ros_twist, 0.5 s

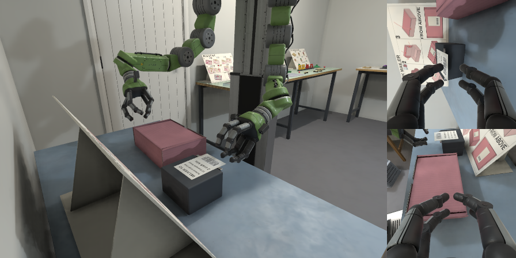R 622 -65 927, 20 67 -71, 96 -28 1, 7, tips 18 -11 146, 18 12 146, -18 45 146, -18 -11 147. L 604 308 884, 89 -15 -43, -42 7 -91, 30, tips 18 23 147, 18 -23 147, -18 -23 146, -18 23 147. Base. Camera 1073 624 1169, -68 -64 -36, -68 73 -2

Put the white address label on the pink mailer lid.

right_twist: {linear: {x: 0.000, y: 0.000, z: 0.000}, angular: {x: 0.00, y: 0.00, z: 0.00}}
right_gripper: {position: 0.003}
right_thumb: {thumb_x: 0.000, thumb_y: 0.002, thumb_z: 0.002}
right_index: {index_x: 0.000, index_y: -0.001, index_z: 0.003}
right_middle: {middle_x: 0.000, middle_y: -0.015, middle_z: 0.000}
right_ring: {ring_x: 0.000, ring_y: 0.000, ring_z: 0.003}
left_twist: {linear: {x: 0.000, y: 0.000, z: 0.000}, angular: {x: 0.00, y: 0.00, z: 0.00}}
left_gripper: {position: 0.031}
left_thumb: {thumb_x: 0.000, thumb_y: 0.000, thumb_z: 0.000}
left_index: {index_x: 0.000, index_y: 0.000, index_z: 0.000}
left_middle: {middle_x: 0.000, middle_y: 0.000, middle_z: 0.000}
left_ring: {ring_x: 0.000, ring_y: 0.000, ring_z: 0.000}
cmd_vel: {linear: {x: 0.000, y: 0.000}, angular: {z: 0.000}}
